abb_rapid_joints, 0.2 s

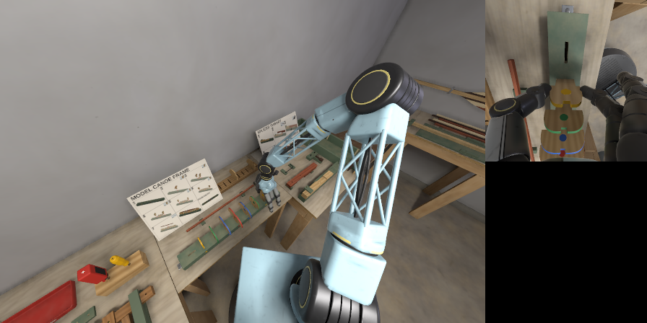R joints 15 46 39 127 -62 31 -152, 527 155 99, -3 -2 -100, -70 -72 3, 49, tips 0 -38 175, 30 96 176, 0 34 177, -30 96 176. Torso joints 652. Base. Camera 18 213 951, 66 9 -74, 13 -99 0
MoveAbsJ [14.7,45.9,39.0,127.2,-61.9,31.5,-152.1], vmax, fine, tool0;
g_MoveTo 48.6;
Set_thumb [0.0,-37.8,175.2];
Set_index [30.3,95.8,175.7];
Set_middle [0.0,34.1,177.0];
Set_ring [-30.3,95.8,175.7];
Set_torso [651.8];
Set_base [0.0,0.0,0.0];

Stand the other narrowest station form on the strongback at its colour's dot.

MoveAbsJ [14.2,46.3,38.4,127.2,-62.6,31.0,-151.4], vmax, fine, tool0;
g_MoveTo 33.8;
Set_thumb [0.0,-10.9,167.3];
Set_index [30.3,95.5,175.8];
Set_middle [0.0,-4.2,162.9];
Set_ring [-30.3,95.5,175.8];
Set_base [0.2,0.0,0.0];
